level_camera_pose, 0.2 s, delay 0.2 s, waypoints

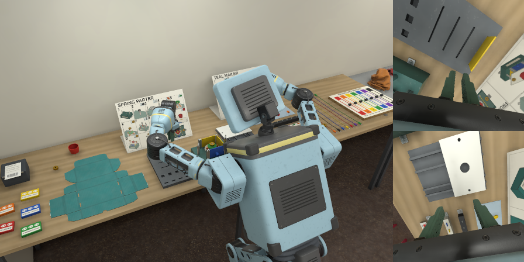R 301 1023 1656, 0 100 -1, -40 1 92, 60. L -158 1087 1447, 1 100 -2, -66 2 75, 15. Base. Camera 2002, -1 58 81, 100 1 0
R575756664500600499460501592060 L461772612501600498434502575015 B500500500

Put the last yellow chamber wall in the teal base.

L449775613500600499451501587015
